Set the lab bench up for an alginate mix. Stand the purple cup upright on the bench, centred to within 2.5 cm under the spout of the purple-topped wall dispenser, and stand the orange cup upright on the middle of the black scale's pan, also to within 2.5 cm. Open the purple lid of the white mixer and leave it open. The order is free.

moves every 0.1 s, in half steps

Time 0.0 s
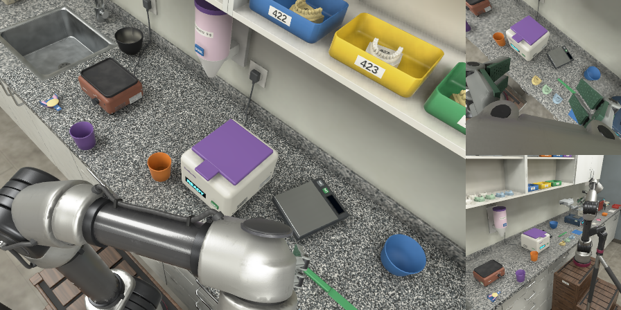C553 R528645312516573566596502474112

R496498499500500500494
R497506512502500499500
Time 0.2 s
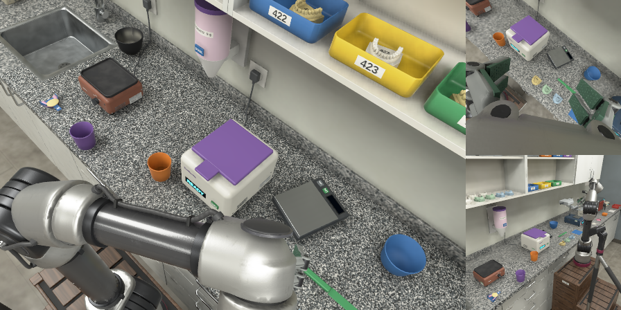C553 R528645312516573566596502474112

R498520530505502497484
R497536553507502496500
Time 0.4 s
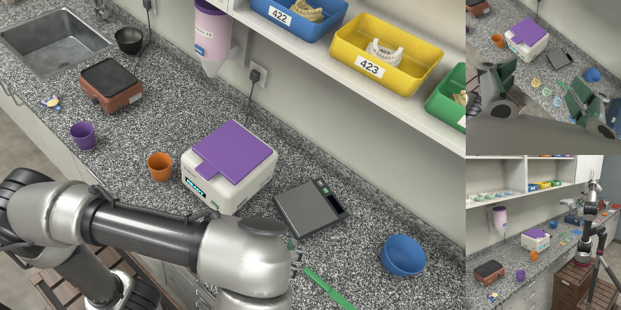C553 R528648316518572568596502473096

R496548572510504494488
R495556582512504495500
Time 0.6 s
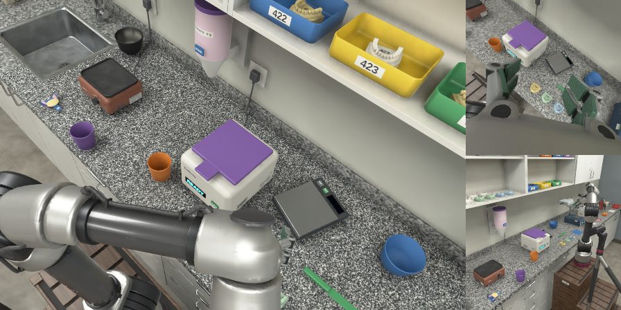C553 R528654324520569570596501472085

R494560588514506494488
R492562587517508492500
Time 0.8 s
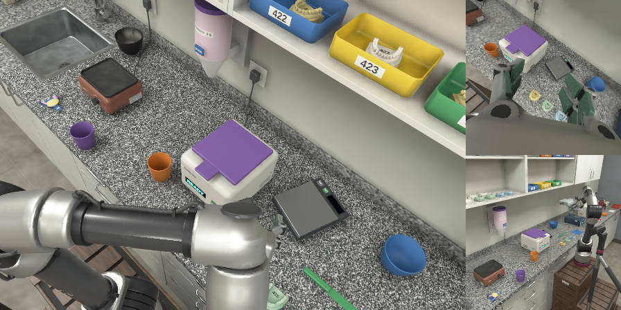C553 R528661334522564573596501470075

R488562586517508492488
R487562584517508492500
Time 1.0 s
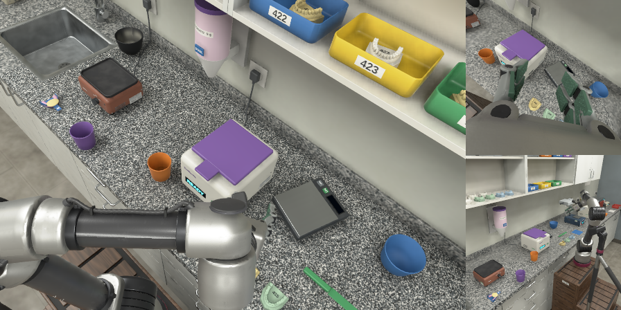C553 R528668343525559576595500468064

R485560583517510490489
R483558576519510491500
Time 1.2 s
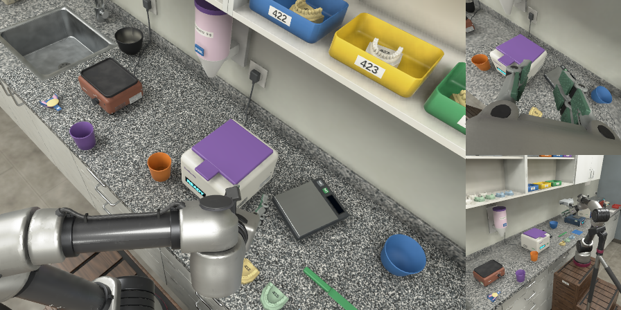C553 R526674352530554579594499465054

R480556569519510493490
R480552565517510492500
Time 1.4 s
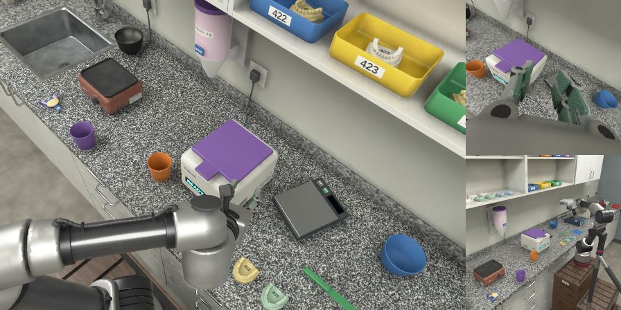C553 R525680359533548581593500462044

R476548562515512492491
R473546557514512494500
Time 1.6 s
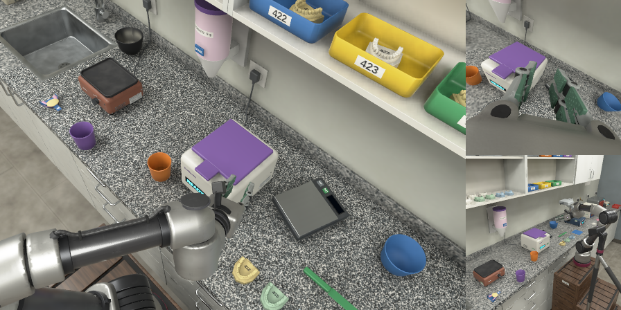C553 R523685366538542582591499458036

R473544553514510496491
R474542549509510498500
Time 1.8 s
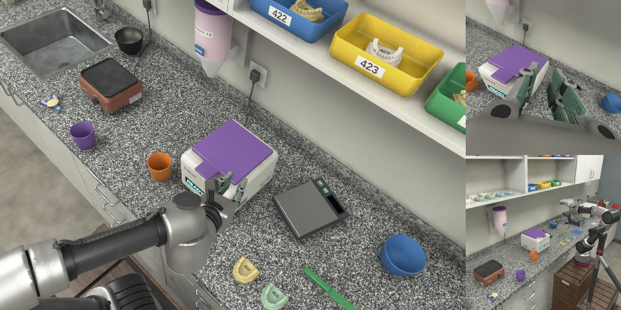C553 R521690371541538583589500455027

R470542546506512500491
R468542541504512501500
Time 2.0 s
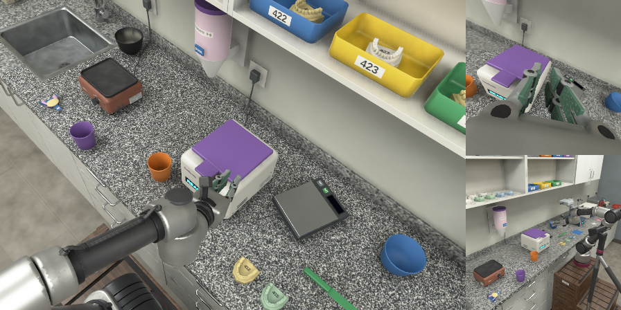C553 R518695376545537581587501451018

R466542538501512502491
R463538535501514504500
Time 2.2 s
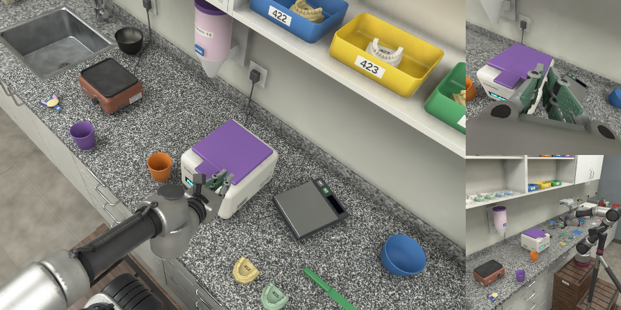C553 R515699380548537579585502447009

R460538530496514505500
R456540525493514509491
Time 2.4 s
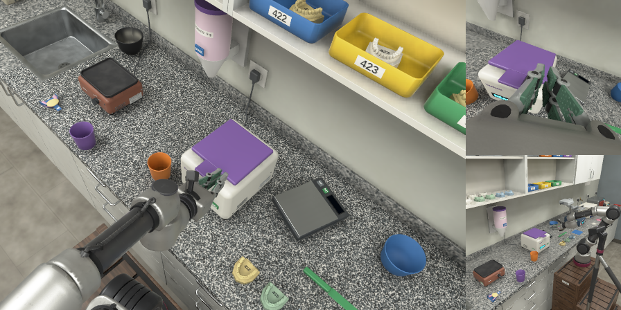C553 R511703383552539576582503442006

R450546521488516511500
R443556517486518513500
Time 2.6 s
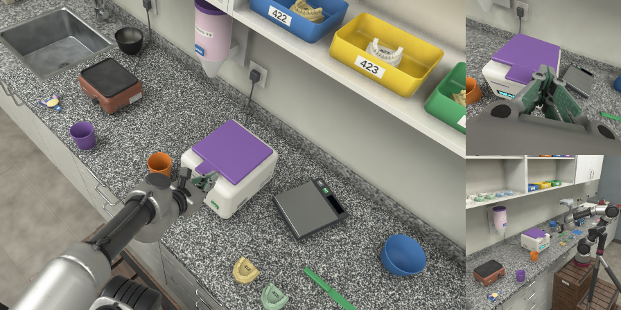C553 R506709385555545571577504437000

R438566514481518515500
R436574513479520517500
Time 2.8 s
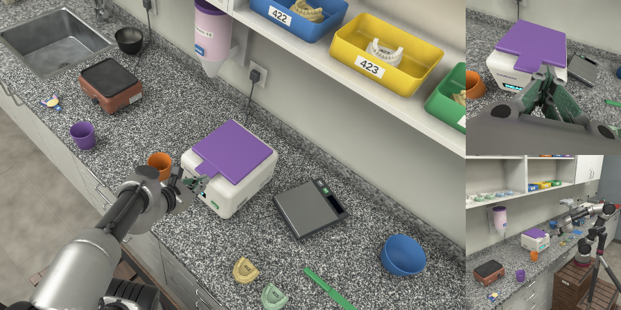C553 R499716386557552563573504431000

R440576512479522515500
R451568511482520512500
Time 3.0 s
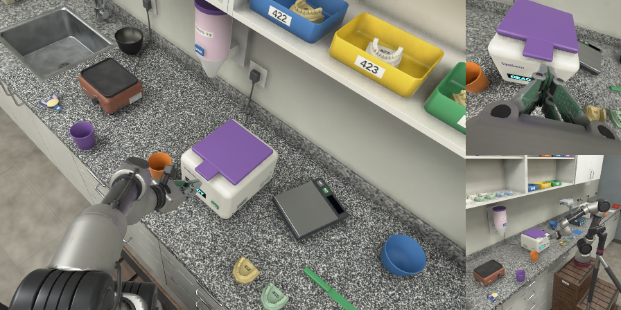C553 R493724388559559555567502426000

R464550509485514508500
R479530507490508506500
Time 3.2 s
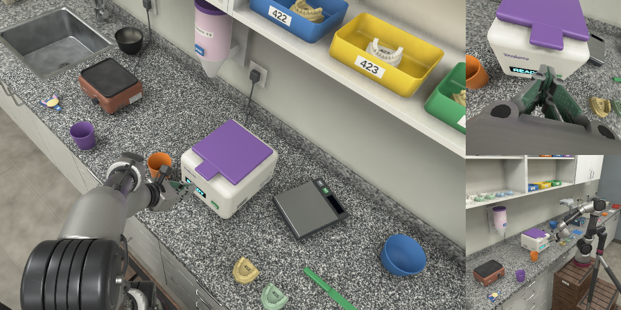C553 R490729389560563549563500422000

R491512504495504503500
hold
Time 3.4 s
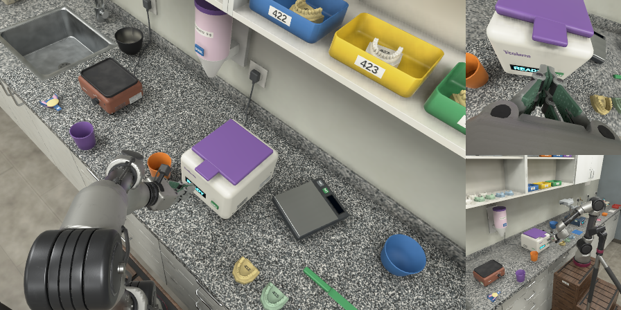C553 R490730389560564547562500422000

hold
hold
hold
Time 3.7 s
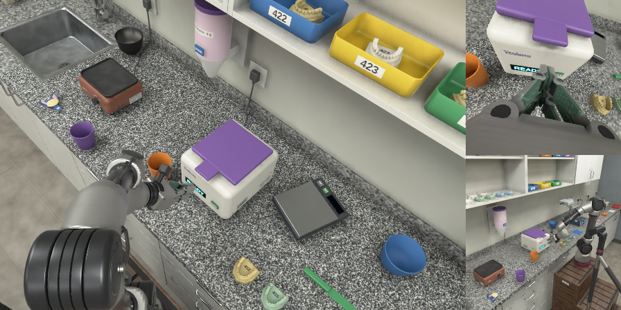C553 R490730389560564547562500422000

R499496498
R499494498
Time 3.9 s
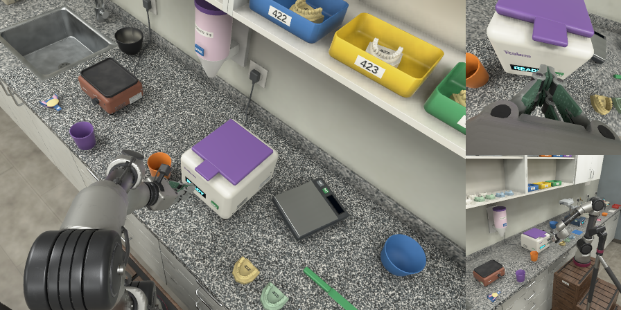C553 R490730389560564547562500422000

hold
hold
hold
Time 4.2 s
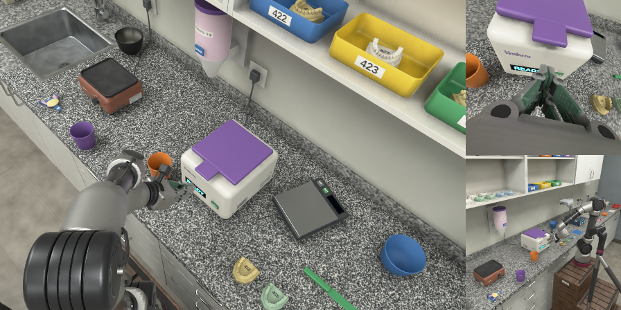C553 R490730389560564547562500422000

R511494513
R523492529
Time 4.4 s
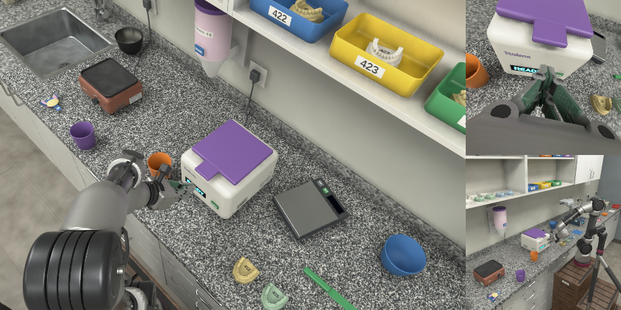C553 R491729390560564548562500422000

R524486532
R516476523
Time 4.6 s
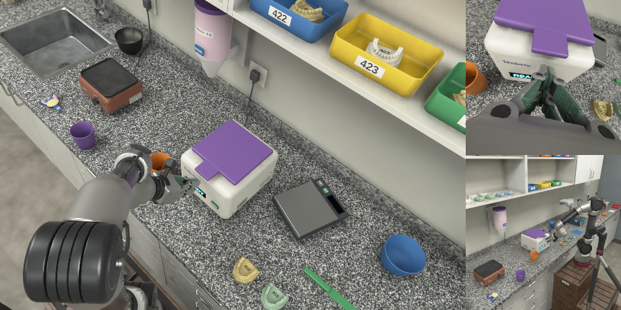C553 R494728394560565547562500422000

R509468511
R505464505
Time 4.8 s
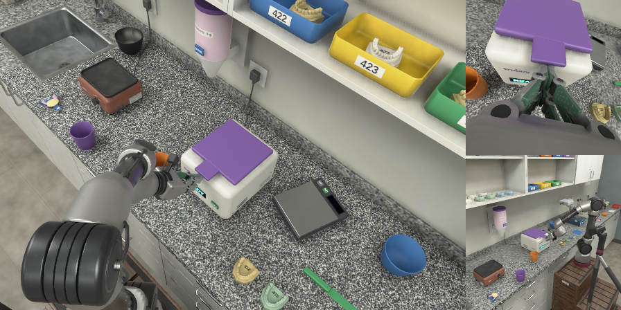C553 R495726395560565547562500422000

R505456505
R509446511
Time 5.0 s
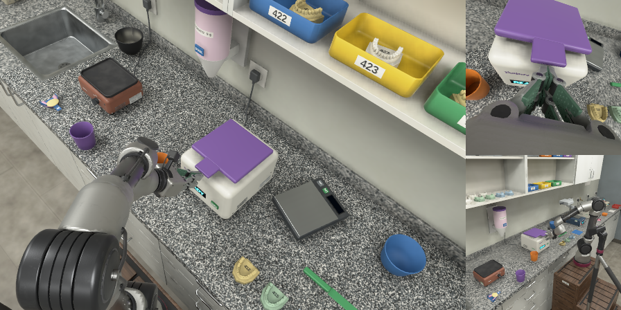C553 R495722396560565547562500422000

R515432519502500499500
R522418525503500497500
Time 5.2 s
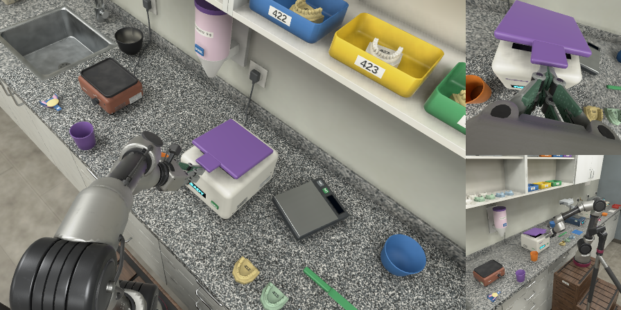C553 R497715397560564548562500422000

R529410531505500495500
R535408537506500493500
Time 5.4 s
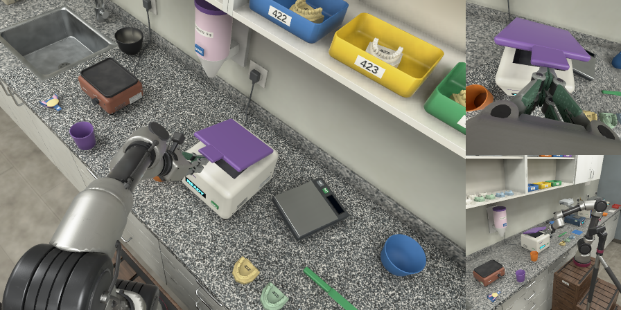C553 R500706400561563549562500422000

R541410545507500491500
R547416549507500491500
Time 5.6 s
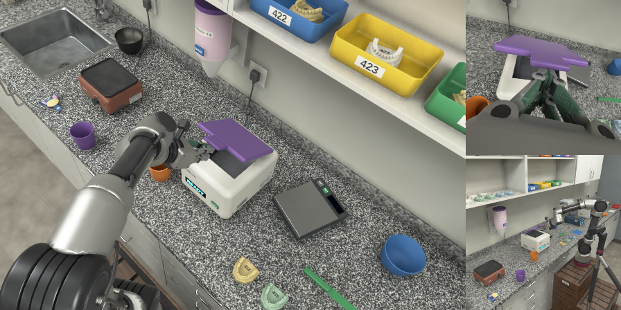C553 R504697405562560550562500422000

R551426554506500493500
R556434560506500493500
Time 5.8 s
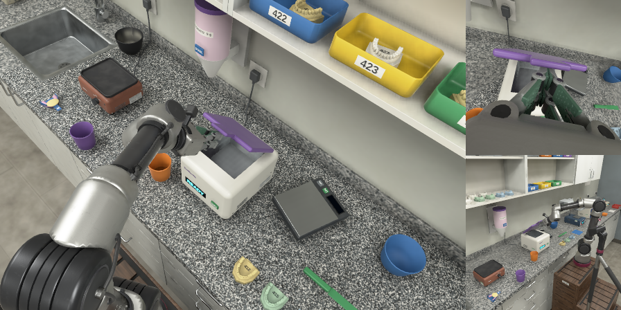C553 R510689410564558551562500422000

R559442564507500491500
R562452567507500491500
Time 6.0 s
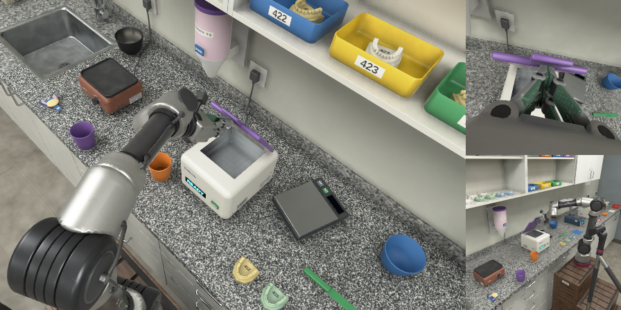C553 R516683417565556552562500422000

R564464568507500491500
R564474568507500491500
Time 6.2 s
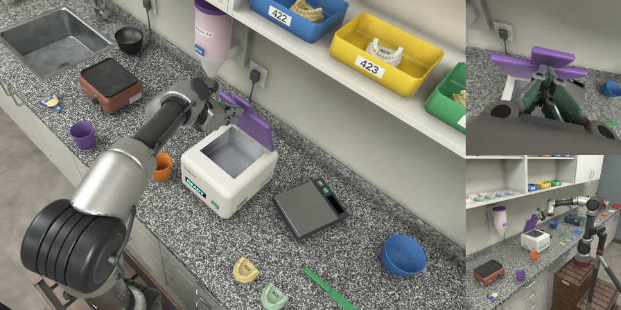C553 R523679425566553553562500422000

R559482563507500491500
R551488556506500493500
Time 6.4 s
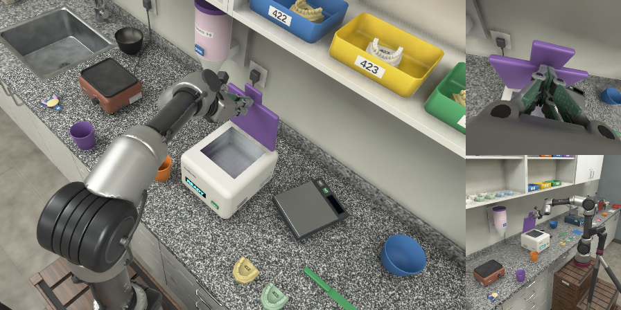C553 R529678432568551553562500422000

R541492545506500493500
R532494534
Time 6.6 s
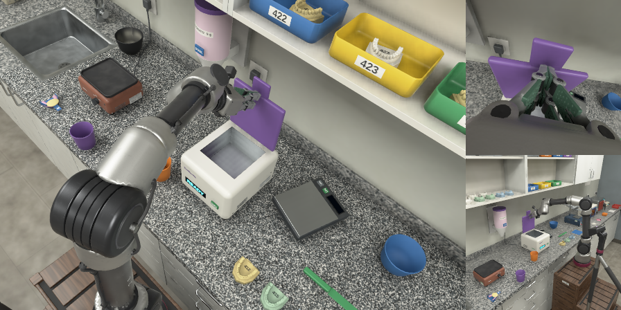C553 R534677437569548554562500422000

R516496517
hold
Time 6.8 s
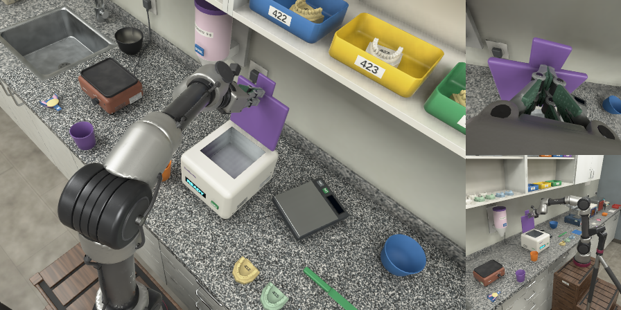C553 R537677439569548554562500422000

R498496499
hold
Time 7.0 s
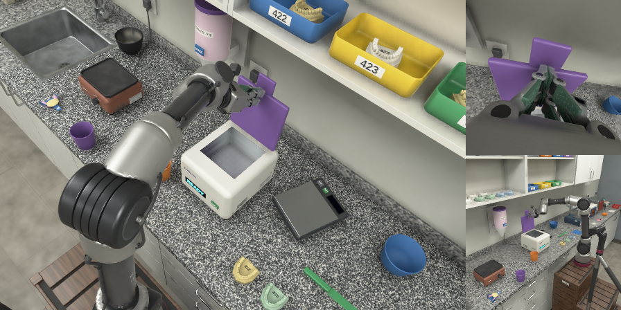C553 R537677439569547555562500422000

R495498495
R483500481
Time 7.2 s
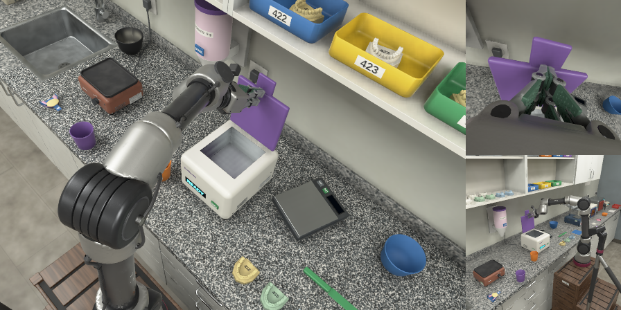C553 R536677439569547555562500422000

R464502465502498499510
R439508450502496499507
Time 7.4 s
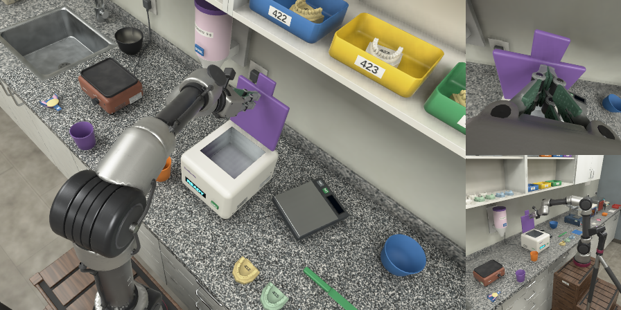C553 R532678435569546556563500422000

R422514445501492498517
R409524455501486498500
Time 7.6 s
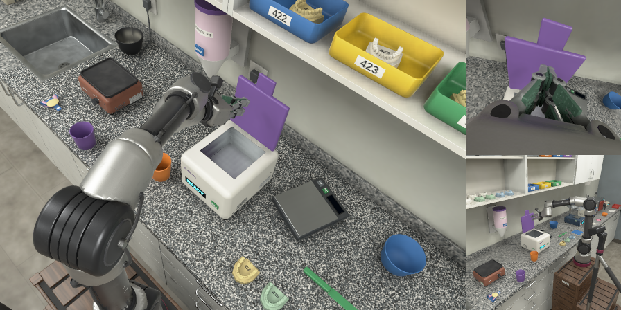C553 R523680429567545558566500425000

R402534470501482498529
R398544486500480500500
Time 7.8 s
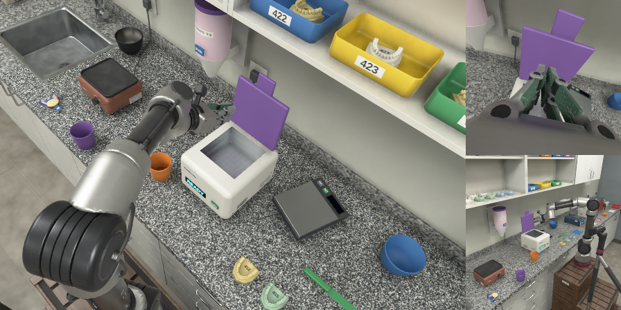C553 R513684427564544563571500429005

R397546496498478499536
R397548504498476501500
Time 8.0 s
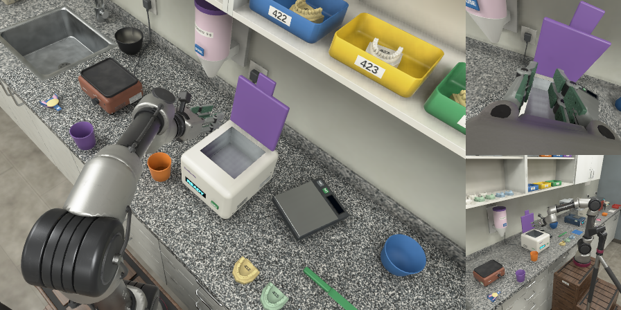C553 R503689427559545568576499435040

R398550508498474501519
R399552513497474503500
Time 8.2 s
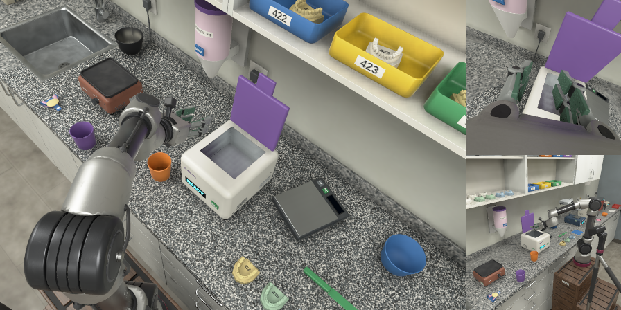C553 R492694428552545573582499442052

R400552515497474503513
R400550515497474503500
